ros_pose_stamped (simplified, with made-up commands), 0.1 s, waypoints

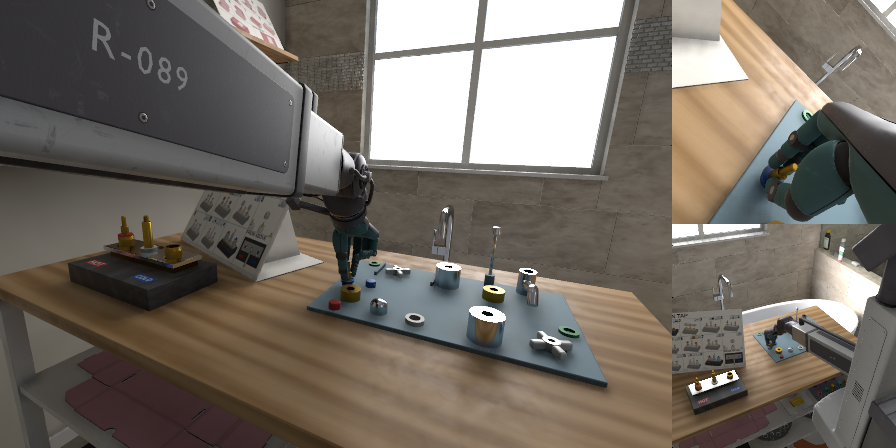R 705 153 37, 0 1 -100, 97 23 0, 9, tips 15 33 122, 24 56 121, 6 60 122, -8 31 78, -18 32 70. Base. Camera 172 -153 273, 83 52 -22, 54 -84 3
pose: {position: {x: 0.7050, y: 0.1528, z: 0.0368}, orientation: {x: -0.622, y: -0.783, z: -0.003, w: 0.003}}
gripper: {position: 0.0091}
thumb: {thumb_x: 0.0149, thumb_y: 0.0335, thumb_z: 0.1218}
index: {index_x: 0.0240, index_y: 0.0555, index_z: 0.1214}
middle: {middle_x: 0.0059, middle_y: 0.0596, middle_z: 0.1225}
ring: {ring_x: -0.0084, ring_y: 0.0313, ring_z: 0.0781}
little: {little_x: -0.0182, little_y: 0.0320, little_z: 0.0702}
base: {forward: 0.0000, left: 0.0000, turn_left: 0.000}

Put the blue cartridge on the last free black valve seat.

pose: {position: {x: 0.7050, y: 0.1527, z: 0.0368}, orientation: {x: -0.622, y: -0.783, z: -0.005, w: 0.000}}
gripper: {position: 0.0000}
thumb: {thumb_x: 0.0160, thumb_y: 0.0421, thumb_z: 0.1198}
index: {index_x: 0.0239, index_y: 0.0540, index_z: 0.1212}
middle: {middle_x: 0.0059, middle_y: 0.0568, middle_z: 0.1215}
ring: {ring_x: -0.0084, ring_y: 0.0303, ring_z: 0.0750}
little: {little_x: -0.0172, little_y: 0.0320, little_z: 0.0682}
base: {forward: -0.0001, left: -0.0001, turn_left: 0.000}
